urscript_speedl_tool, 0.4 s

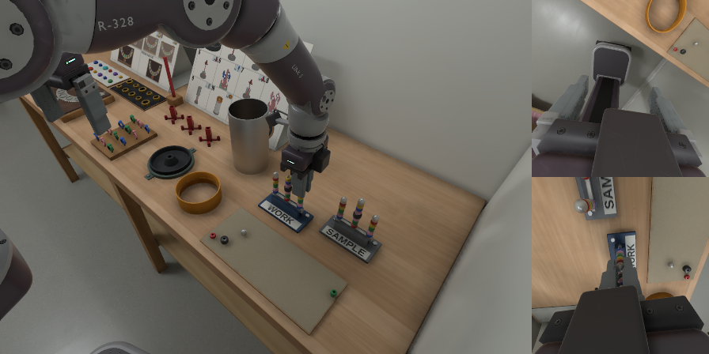R 71 487 463, 0 100 -1, -60 0 -80, 12. L -321 299 449, 0 100 0, 93 0 -37, 94. Base. Camera 592, -1 70 71, 100 1 0

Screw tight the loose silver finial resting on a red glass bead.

speedl(in_tool([0.000, 0.000, 0.000, 0.01, -0.01, 2.08]), a=5) # right
rq_move(230) # right
speedl(in_tool([0.000, 0.000, 0.000, 0.00, 0.00, 0.00]), a=5) # left
rq_move(0) # left
set_base([0.000, 0.000, 0.000])
